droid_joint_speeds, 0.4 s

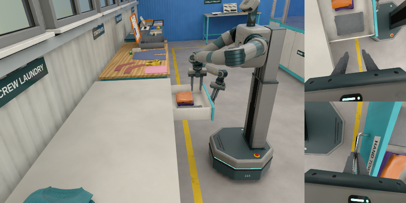R joints 58 15 -127 133 25 -93 41, 282 -65 704, 26 0 -97, 97 1 26, 12. L joints 100 57 -110 126 91 -70 -22, 481 252 962, 0 -14 -99, -100 0 0, 50. Torso joints 741. Base. Camera 693 1739 1632, 7 -89 -46, -100 -5 -6

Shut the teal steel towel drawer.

[0.11, 0.06, 0.06, -0.10, 0.05, 0.15, -0.13, 1.00, 0.00, 0.00, 0.00, 0.00, 0.00, 0.00, 0.00, 0.61, 0.000, 0.000, 0.000, 0.000]
